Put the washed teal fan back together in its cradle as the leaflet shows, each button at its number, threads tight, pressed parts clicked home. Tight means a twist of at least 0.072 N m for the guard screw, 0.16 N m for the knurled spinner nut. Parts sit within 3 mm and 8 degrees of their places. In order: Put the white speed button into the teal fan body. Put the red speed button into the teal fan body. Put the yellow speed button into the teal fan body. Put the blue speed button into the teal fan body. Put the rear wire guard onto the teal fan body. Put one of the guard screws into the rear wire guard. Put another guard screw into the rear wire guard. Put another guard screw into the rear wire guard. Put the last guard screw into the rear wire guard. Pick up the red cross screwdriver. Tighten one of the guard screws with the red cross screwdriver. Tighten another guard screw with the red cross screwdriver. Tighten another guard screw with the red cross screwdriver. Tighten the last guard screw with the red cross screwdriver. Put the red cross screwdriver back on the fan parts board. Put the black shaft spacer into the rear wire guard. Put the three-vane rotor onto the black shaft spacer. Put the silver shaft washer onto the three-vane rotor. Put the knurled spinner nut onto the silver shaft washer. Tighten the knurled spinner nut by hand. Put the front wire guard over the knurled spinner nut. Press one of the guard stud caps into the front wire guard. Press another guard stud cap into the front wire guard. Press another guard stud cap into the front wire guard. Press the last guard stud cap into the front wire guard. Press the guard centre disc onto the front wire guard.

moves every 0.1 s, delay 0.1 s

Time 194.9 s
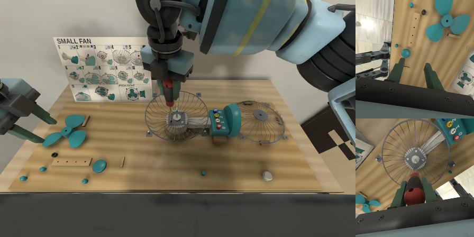C555 R496569319501600501589500453032e569525299 L413575294500600500502500600046e358543245 E500555

R501502499500558500500
R500503499499559500500e499493499
R500503500499559500500
R500502499499559500500
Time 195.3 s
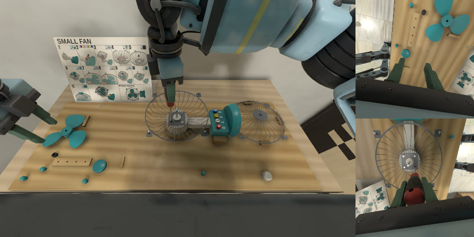C555 R496569319501600500511500401032e569523298 L413576294500600500502500600046e358543245 E500555

R500502499500559500500
R500502499500559500500
R499502499499559500500e499492498
R499502500499559500500
